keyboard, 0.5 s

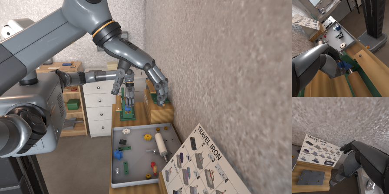R -18 186 404, 0 100 0, 98 0 -21, 96, tips 17 -13 122, 29 106 123, 6 107 125, -18 107 121. L -125 647 1189, -1 100 9, -14 -9 99, 21, tips 17 -28 123, 25 -66 124, 6 -66 124, -14 -61 121. Base. Camera 775, 0 44 90, 100 -1 0

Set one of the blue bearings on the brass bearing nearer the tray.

L> f5 x14 thumb -1 7 2 index 0 -4 2 middle 0 -4 1 ring 0 -1 1
